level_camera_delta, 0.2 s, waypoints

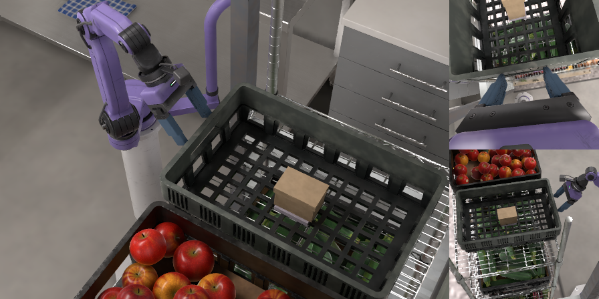R -70 1044 872, 48 82 -31, -54 0 -84, 76. Camera 1147, 0 79 61, 100 0 0

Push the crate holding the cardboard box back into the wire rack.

R544500472500500500500
